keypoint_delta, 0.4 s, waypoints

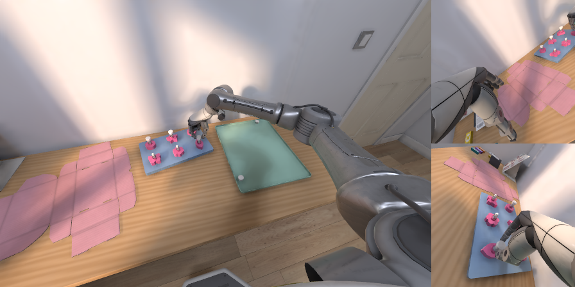R -80 514 572, 0 100 0, -100 0 -1, 10, tips 16 33 134, 16 68 136, 7 49 68, -12 47 60. L -566 271 105, 0 100 0, 26 0 -97, 104, tips 9 10 133, 25 -112 135, 7 -113 135, -11 -113 131. Base. Head -15 44. Camera 596, 0 70 71, 100 0 0

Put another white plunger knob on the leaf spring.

R500503500505500499496500499t500498500i500502500m500500500r500500500 L500500500500500500500500500 B500500500
